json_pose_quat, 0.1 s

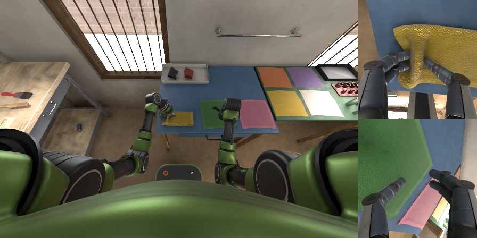R 542 -322 842, 64 -29 -71, 64 -30 71, 44, tips 0 -31 145, 12 30 147, -12 30 147. L 511 86 780, 0 3 -100, 0 -100 -3, 26, tips 0 21 142, 12 -22 145, -12 -22 145. Base. Head 0 63. Camera 96 -1 1575, 45 0 -89, 0 -100 0
{"right": {"position": [0.542, -0.322, 0.842], "rotation": [0.322, 0.778, 0.498, 0.208], "gripper": 0.044, "thumb": [0.000, -0.031, 0.145], "index": [0.012, 0.030, 0.147], "middle": [-0.012, 0.030, 0.147]}, "left": {"position": [0.511, 0.086, 0.780], "rotation": [0.017, -1.000, 0.002, -0.001], "gripper": 0.026, "thumb": [0.000, 0.021, 0.142], "index": [0.012, -0.022, 0.145], "middle": [-0.012, -0.022, 0.145]}, "base": [0.000, 0.000, 0.000], "head": [0.001, 1.101]}

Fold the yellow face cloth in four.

{"right": {"gripper": 0.043, "index": [0.012, 0.031, 0.147]}, "left": {"position": [0.511, 0.083, 0.779], "gripper": 0.014, "thumb": [0.000, 0.015, 0.141], "index": [0.012, -0.016, 0.144], "middle": [-0.012, -0.016, 0.144]}, "head": [0.003, 1.100]}
